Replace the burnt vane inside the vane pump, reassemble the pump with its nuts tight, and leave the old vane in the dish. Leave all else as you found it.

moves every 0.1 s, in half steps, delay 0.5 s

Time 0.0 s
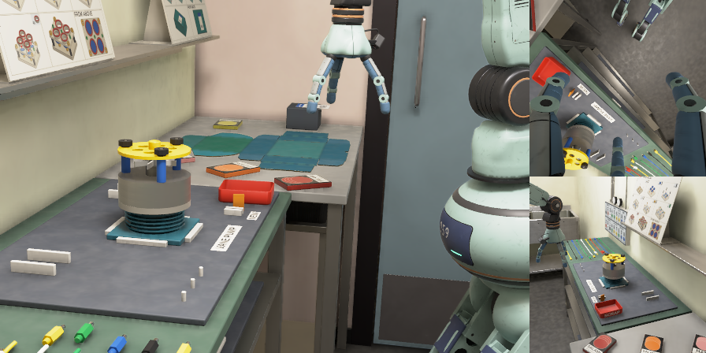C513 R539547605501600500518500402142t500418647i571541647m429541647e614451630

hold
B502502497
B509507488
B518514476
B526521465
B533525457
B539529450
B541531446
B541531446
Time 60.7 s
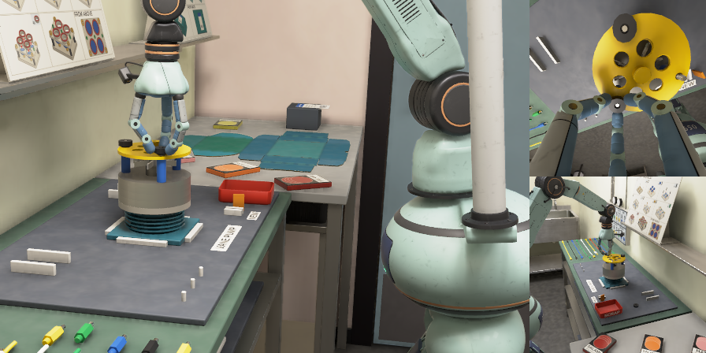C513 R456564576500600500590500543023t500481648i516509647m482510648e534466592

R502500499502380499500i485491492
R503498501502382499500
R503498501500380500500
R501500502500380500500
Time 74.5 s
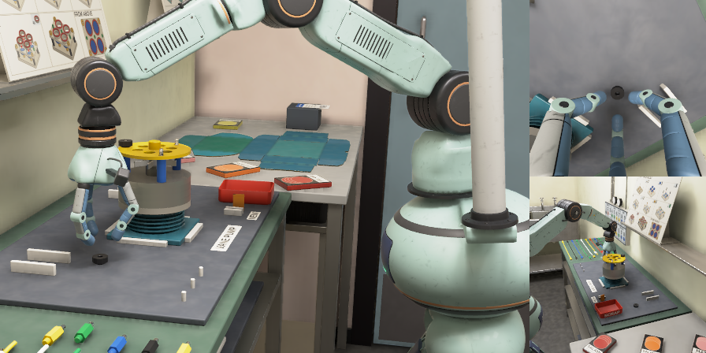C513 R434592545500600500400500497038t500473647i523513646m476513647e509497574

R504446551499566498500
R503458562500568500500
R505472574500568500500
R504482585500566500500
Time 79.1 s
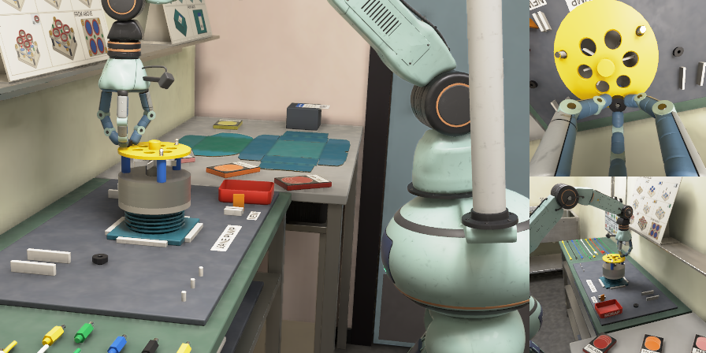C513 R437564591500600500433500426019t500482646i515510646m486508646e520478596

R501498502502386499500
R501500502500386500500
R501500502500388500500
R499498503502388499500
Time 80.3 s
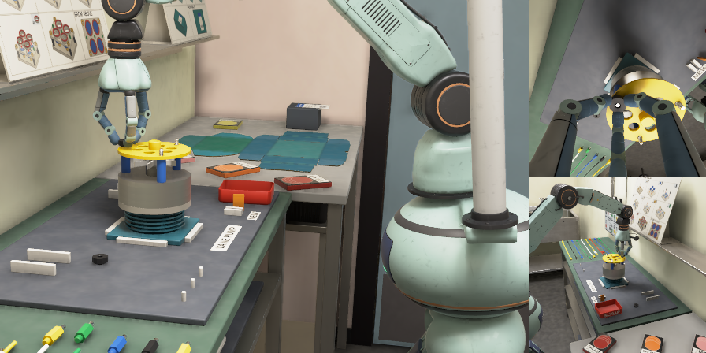C513 R437564591500600500599500489019t500482646i516509646m486509646e520478596

R499500503500522500500t500497500i503502500m498501500
R499500503498558501500t500495500i504502500m496502500
R499500503498594501500
R500500500500608500500t500498500i502501500
R499500498500610500500m499500499
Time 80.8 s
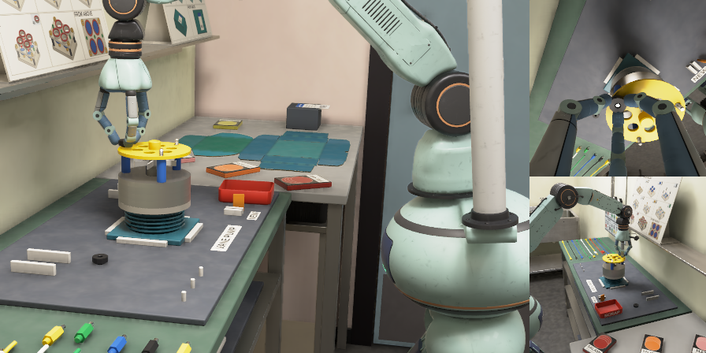C513 R437564591500600500599500490020t500481646i516510646m486509646e521477596

R499500498498612501500m498501500
R500500500498612501500t500499500i501500500
R501500502499610498500
R500500500499612498500i501501501m498500500
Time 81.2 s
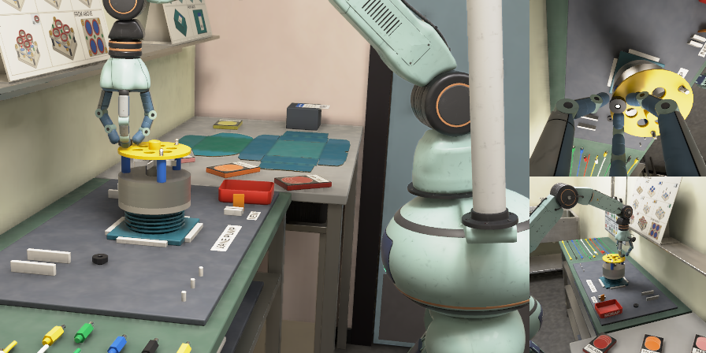C513 R437564591500600500587500450029t500477647i519511646m482512647e521477597

R500500500498612501500
R500500500498610501500m499500500
R500500500500610500500
R500500500500612500500
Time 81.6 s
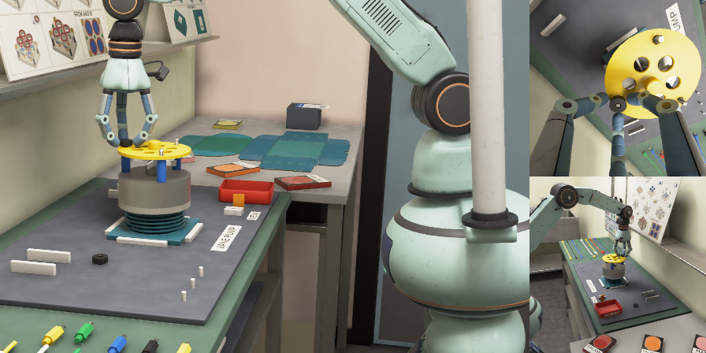C513 R437564591500600500511500401032t500476647i520512646m480512646e520478596

R500500500498612501500
R500500500498612501500
R500500500500612500500
R500500500500612500500
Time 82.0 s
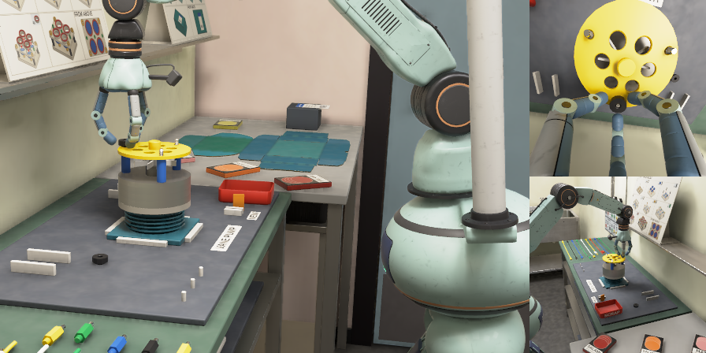C513 R437564591500600500442500419034t500475647i521513647m479512646e520477597

R500500500498610501500
R500500500498610501500
R500500500500610500500
R500500500500612500500
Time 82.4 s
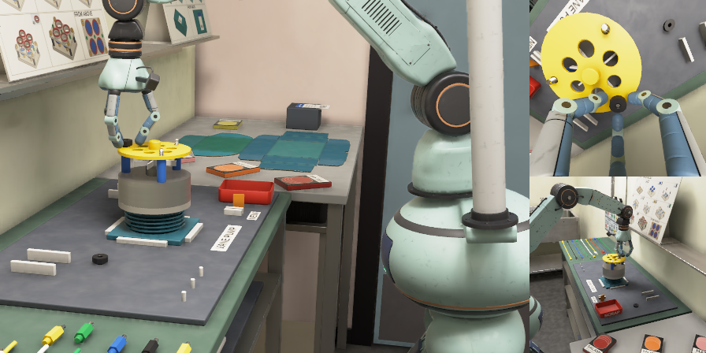C513 R437564591500600500401500490034t500475647i521513647m479512646e520477597

R500500500498612501500
R500500500498602501500
R500500500500564500500
R500500500500524500500
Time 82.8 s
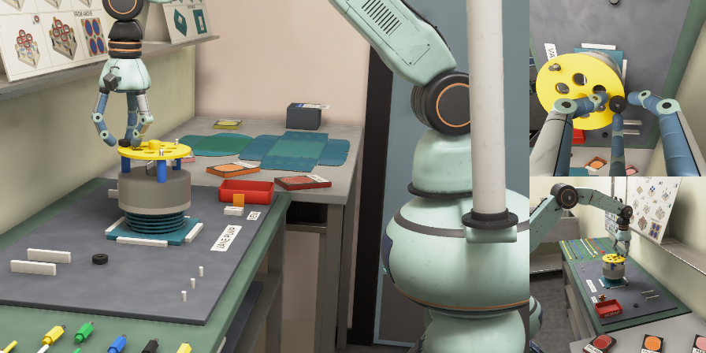C513 R437564591500600500426500567034t500475647i521513647m479512646e520478597

hold
hold
Rt500505500i495497500m504498500
hold
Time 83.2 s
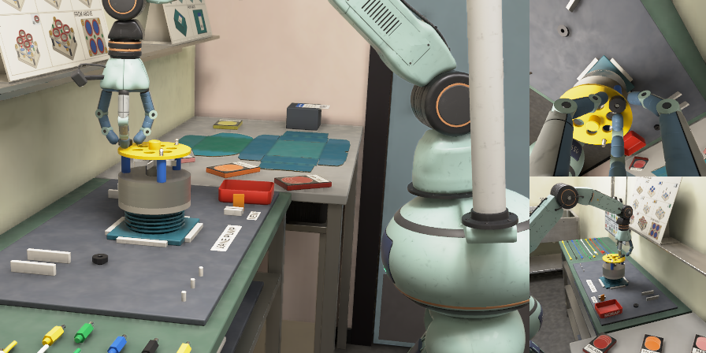C513 R437564591500600500498500600034t500475647i521513647m479512646e520478597

Rt500505500i495497500m504498500
R499500498500498500500t500505500i495497500m504498500
R500500500500492500500t500501500i495497500m504498500
R500500500500482500500t500501500i498498499m501499500
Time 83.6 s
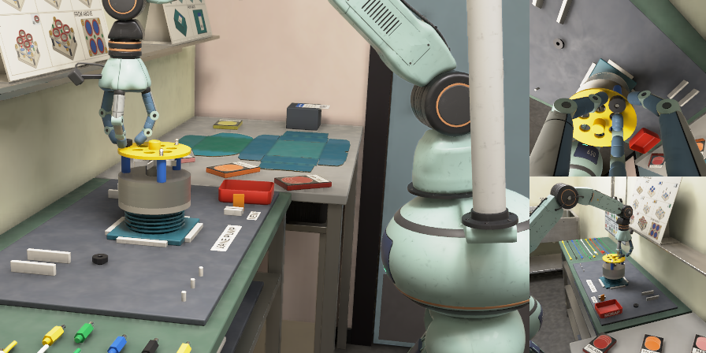C513 R437564591500600500509500600032t500476647i521512647m479512646e520478597

R500500500500446500500t500506497i493495496m506496497
R500500500502408499500t500511495i488492493m512494494
R500500500502390499500t500513494i485490491m515492492
R502500499500390500500
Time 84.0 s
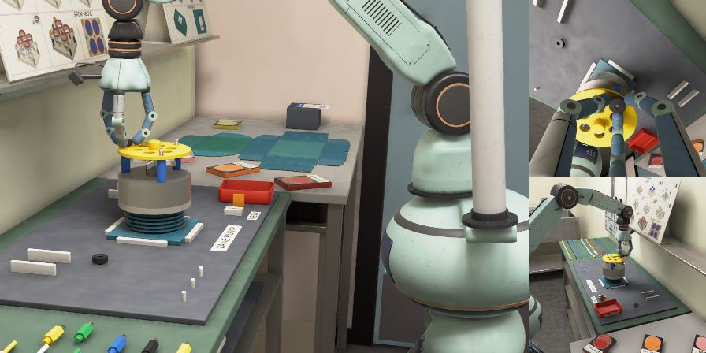C513 R437564591500600500506500600023t500481647i516510648m483510647e520478596

R502498499500390500500
R500498500500388500500
R501498502502390499500
R501498502502390499500
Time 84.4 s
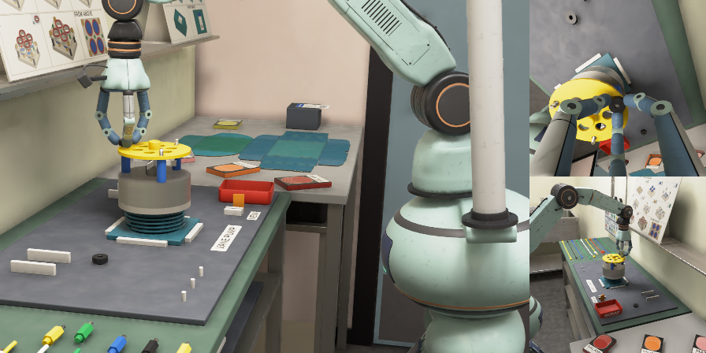C513 R437564591500600500459500591021t500481647i515509647m484509646e520478596

R501498502500388500500
R501498502500386500500
R501498502500388500500
R500498500502388499500
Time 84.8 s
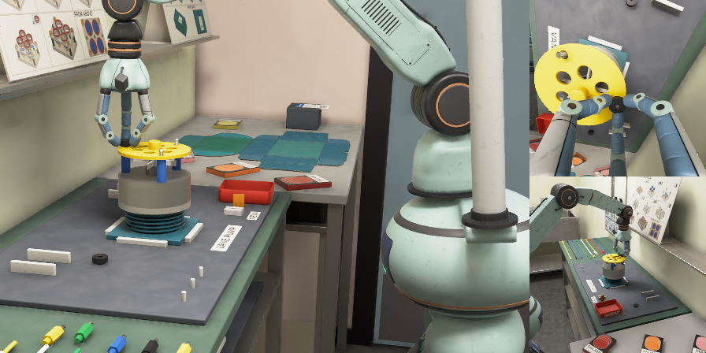C513 R437564591500600500405500530020t500482646i515509647m484509646e520478596

R500498500503388501500
R501498502500386500500
R499498503500388500500
R498498501502390499500
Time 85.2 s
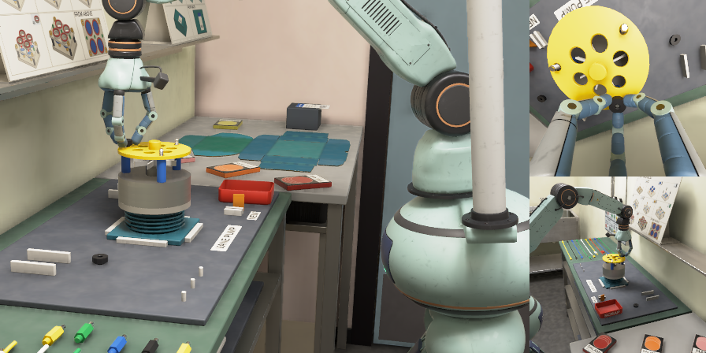C513 R437564591500600500414500449020t500482646i515509647m484510646e520478596

R500498500503390501500
R498498501500388500500
R498498501500386500500
R498498501500388500500
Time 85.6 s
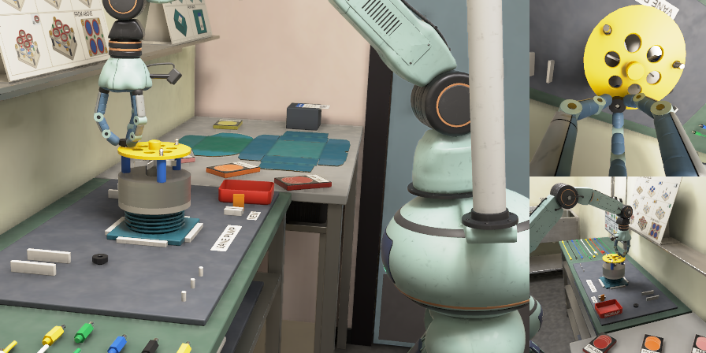C513 R437564591500600500482500402020t500482646i514509647m484510646e521477596

R500498500501388502500m513490492
R500498500501396502500
R500498500502434499500
R499500498500476500500
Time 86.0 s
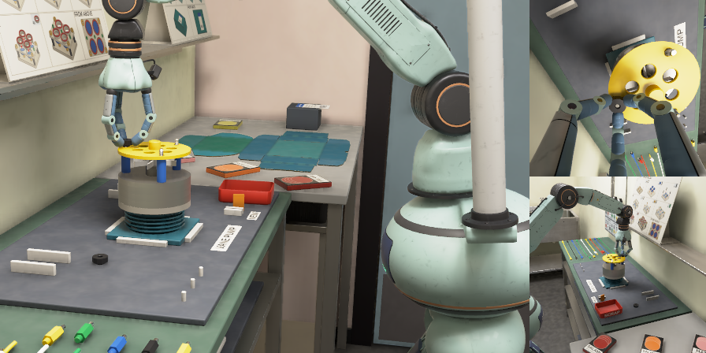C513 R437564591500600500561500420020t500482646i515509647m484510646e520478596

hold
R500498500
Rt500509496i490492494m511493494
Rt500503499i497497499m504498499
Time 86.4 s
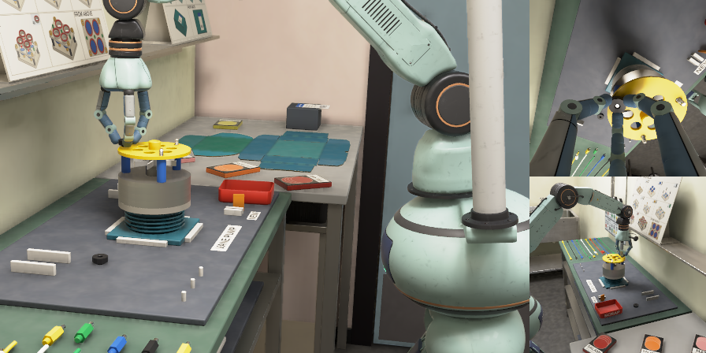C513 R437564591500600500599500488020t500482646i514509646m484509646e520477596

R499498498500504500500t500499500i501501500m499500500
R499500498500510500500t500497500i503502500m497501500
R500500500500522500500t500495499i504502499m496502499
R500500500500556500500t500494500i506503500m495503500
R500500500500592500500t500496500i505502500m497502500
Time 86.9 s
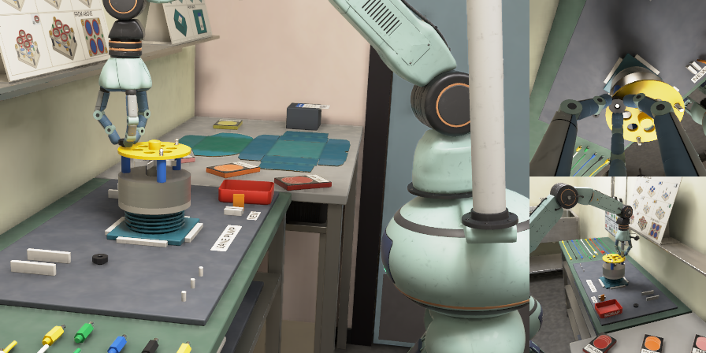C513 R437564591500600500600500490020t500482646i514509646m484509646e521477597

R500500500500608500500i503501500
R500500500500610500500
R500500500498610501500
R500500500498610501500
